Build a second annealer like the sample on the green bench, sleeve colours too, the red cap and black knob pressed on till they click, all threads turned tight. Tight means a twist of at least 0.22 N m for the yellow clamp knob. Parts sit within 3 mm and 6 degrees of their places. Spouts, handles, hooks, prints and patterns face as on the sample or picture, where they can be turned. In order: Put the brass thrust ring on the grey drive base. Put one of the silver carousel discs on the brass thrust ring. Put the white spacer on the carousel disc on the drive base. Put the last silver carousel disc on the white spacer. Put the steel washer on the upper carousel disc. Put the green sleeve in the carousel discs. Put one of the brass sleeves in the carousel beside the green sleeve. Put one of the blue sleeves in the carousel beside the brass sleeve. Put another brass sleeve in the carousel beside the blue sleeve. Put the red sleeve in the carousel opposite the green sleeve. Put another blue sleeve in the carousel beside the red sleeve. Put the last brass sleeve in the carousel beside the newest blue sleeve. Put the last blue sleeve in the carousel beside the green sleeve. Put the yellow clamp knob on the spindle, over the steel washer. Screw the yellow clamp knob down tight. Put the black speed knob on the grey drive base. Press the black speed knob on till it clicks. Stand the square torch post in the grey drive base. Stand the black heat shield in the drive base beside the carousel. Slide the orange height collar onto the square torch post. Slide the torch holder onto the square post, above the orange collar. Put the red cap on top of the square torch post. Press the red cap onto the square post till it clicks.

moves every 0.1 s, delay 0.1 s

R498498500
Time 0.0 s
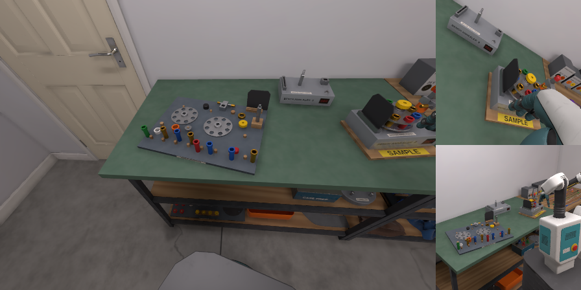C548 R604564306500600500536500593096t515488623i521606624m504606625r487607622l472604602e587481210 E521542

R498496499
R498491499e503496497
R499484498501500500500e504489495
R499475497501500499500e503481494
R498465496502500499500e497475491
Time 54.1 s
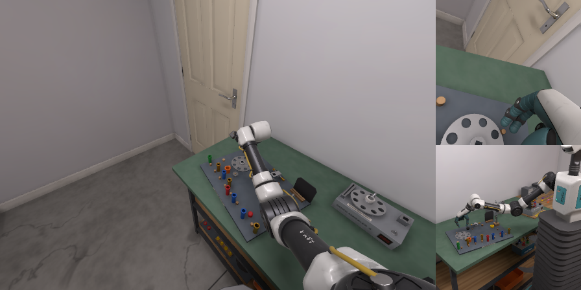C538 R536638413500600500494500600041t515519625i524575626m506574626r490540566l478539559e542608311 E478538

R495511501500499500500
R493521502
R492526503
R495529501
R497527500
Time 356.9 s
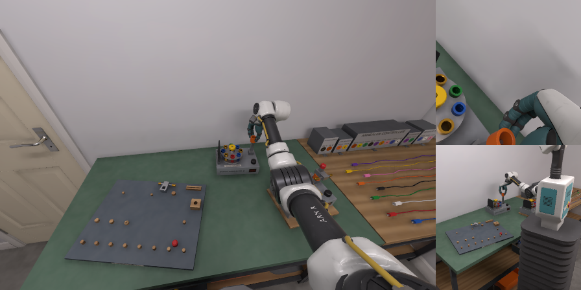C538 R546623423500600500462500592022t516529624i524567625m507565625r490543556l478542551e548589323 E478538

hold
R500499498
R499504498
R499511498
R499519498
R499523498
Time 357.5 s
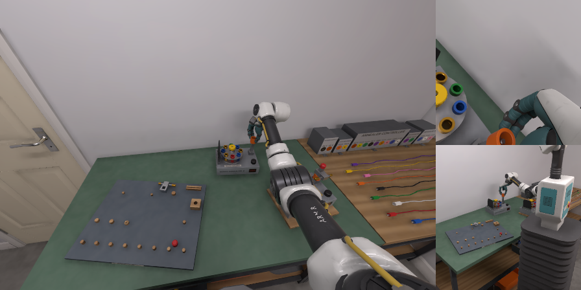C538 R546625423500600500462500592022t516529624i524567625m507565625r490543556l478542551e548590323 E478538

R499526498
R499525498
R500520498t502520494m499490496
R500512498
R500504498
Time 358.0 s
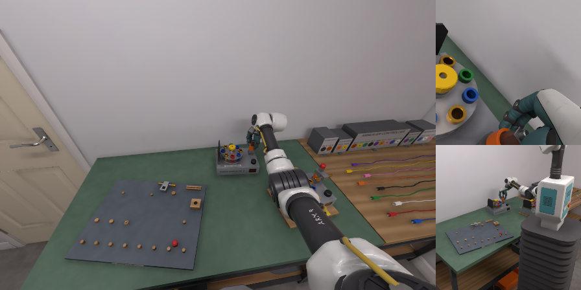C538 R546637423500600500462500592022t516529624i524567625m506565625r490543556l478542551e548592322 E478538

hold
hold
hold
Rt500510497i499494498m500495498
R499498498500499500500t499500500i500499500m500499500
Rt500498500i500502500m500502500
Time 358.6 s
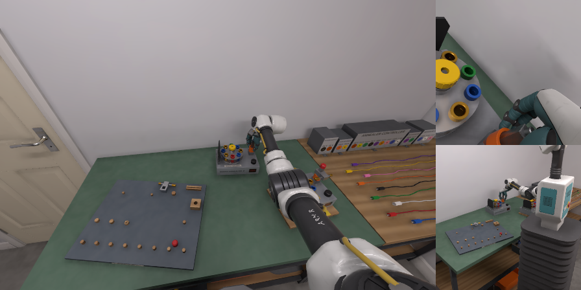C538 R546638423500600500462500592023t516528624i524567625m506565625r490543556l478542551e547592322 E478538

R499497498t500496500i500504500m500504500
R500492498500501500500t500493500i500507500m500508500r500499502l500499501
R500485498t499494500i500507500m500508500r500498504l501497503
R499471498i500502500m500504500r500499503l501498505
R499459497t499499500i500499500r500499506l500499503
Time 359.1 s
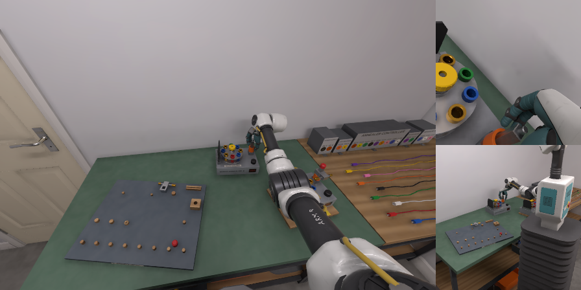C538 R546636423500600500462500592039t516521624i524575625m506573625r490541559l478539553e548592322 E478538

R498447498l500500502
R498444495500499500500m501500500r500499505l500500502
R491448487500496500500r500500502
R485458476500493500500r500500502l501500502
R476484466499489500500l501500502
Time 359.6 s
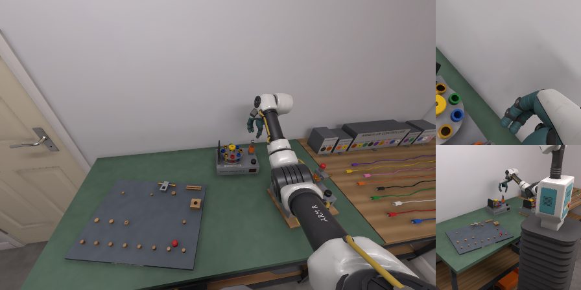C538 R544613420500600501459499591038t515520624i524573625m507573625r490540565l478539557e549589324 E478538

R473508461499487500500
R471528458499486500500l500500502
R472534459500487500500l500500501
R472536460500487501500
R472535461500487501500
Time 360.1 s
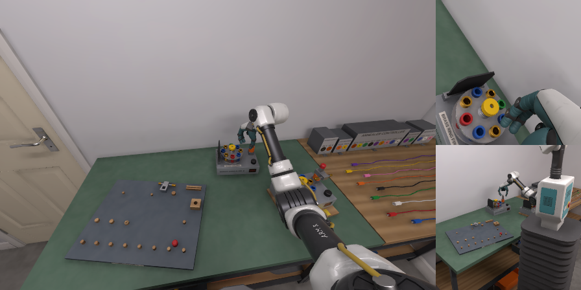C538 R532620403501600501442500582038t515520624i524573625m507573625r490540566l478539559e553603314 E478538

R472535461499487500500
R473535461499487500500
R474532464499488500500
R478528468500489500500
R483520477500492500500
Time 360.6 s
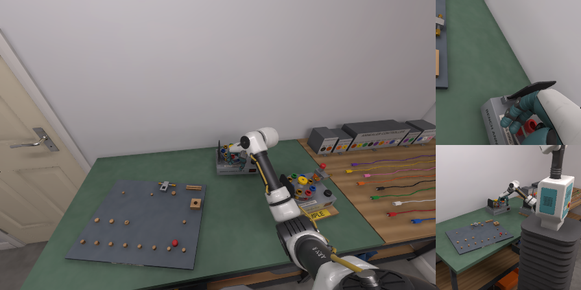C538 R521635388500600500428500569038t515520624i524573625m507573625r490540566l478539559e553617300 E478538

R489513484500495500500
R494505492
hold
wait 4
R499499499
hold
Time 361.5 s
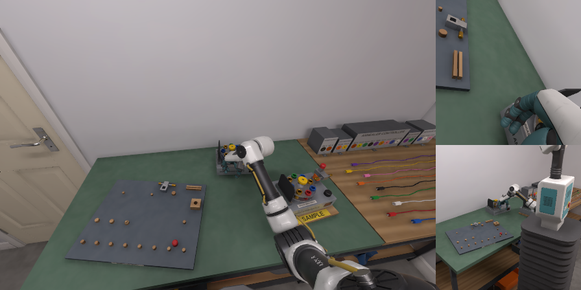C538 R516641381500600500423500563038t515520624i524573625m507573625r490540566l478539559e552621295 E478538

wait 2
B500500501
B500500508
B501500521
B501500537
R499498500 B501500551
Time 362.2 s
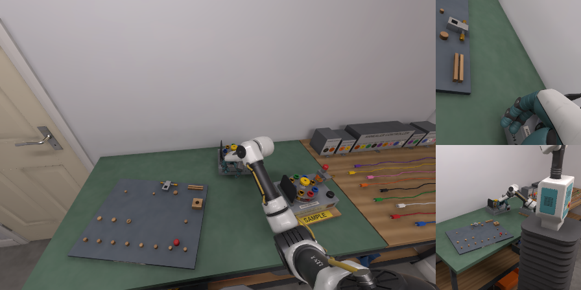C538 R516641381500600500423500563038t515520624i524573625m507573625r490540566l478539559e551621295 E478538

B501500563
B502500571
B502499576
B502499577
B502500575
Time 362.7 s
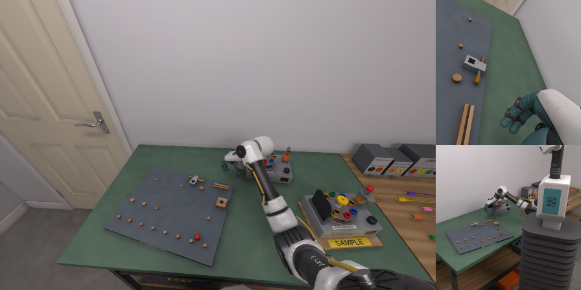C538 R516641381500600500423500563038t515520624i524573625m507573625r490540566l478539559e551621295 E478538

B502500568
B501500559
B501500546
B501500531
B500500515
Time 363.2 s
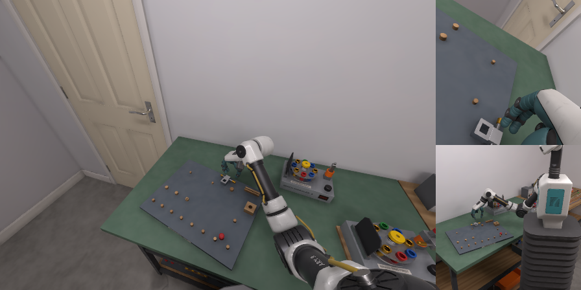C538 R516641381500600500423500563038t515520624i524573625m507573625r490540566l478539559e551621295 E478538

hold
hold
hold
hold
hold
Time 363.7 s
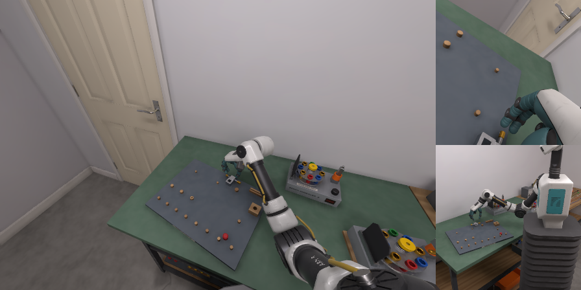C538 R516641381500600500423500563038t515520624i524573625m507573625r490540566l478539559e551621295 E478538

R498503499
R496508499500499500500
R494516499
R494520499
R496523499
R499523499
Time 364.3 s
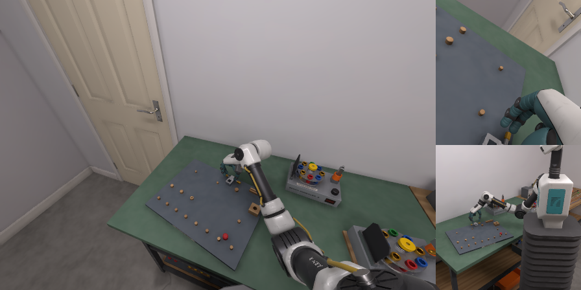C538 R514647381500600500422500563038t515520624i524573625m507573625r490540566l478539559e549622294 E478538

R499519499
R500514499
R499507499
hold
hold
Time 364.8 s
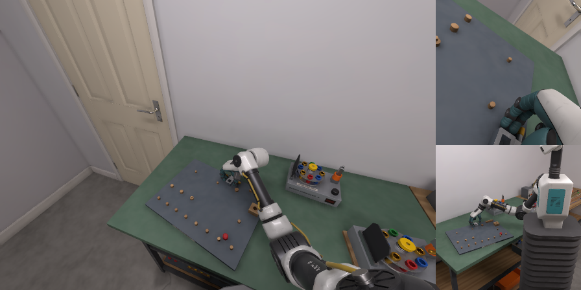C538 R514656382500600500422500563038t515520624i524573625m507573625r490540566l478539559e548624292 E478538

hold
Rt500505500i500495500m500495500
hold
Rt500505500i500495500m500495500
Rt500504500i500495500m500495500
Rt500504500i500495500m500495500
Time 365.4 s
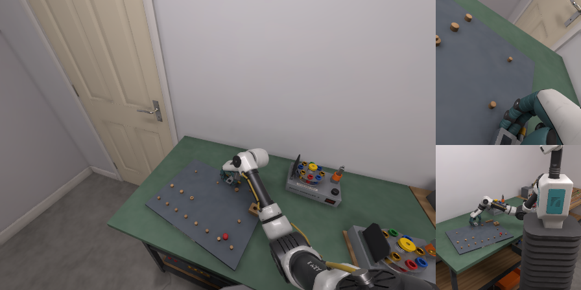C538 R514656382500600500422500563029t515525624i524569625m507568625r490540566l478539559e548624292 E478538

Rt500499500i500495500m500497500
Rt500505499i500498500m499498499
Rt501514496i499496498m499495497r500500497l501500498
Rt502523493i498493497m499492496
Rt502522493i498491497m500491496r500500497l501500497
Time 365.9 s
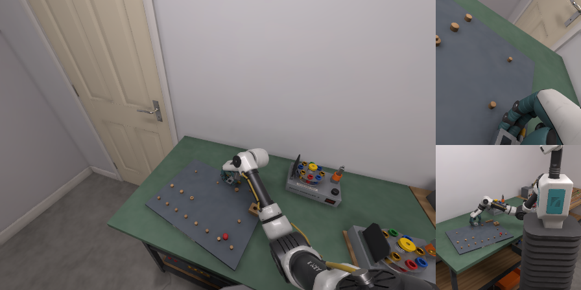C538 R514656382500600500422500563025t515525625i524565626m506565625r490540566l478539559e548624292 E478538

Ri499489497m500490497r500500497
Rr500500497l501500497
R500496498r500500497
R500491498m499490496r500500497l500500498
R500482499i498490497l500500498
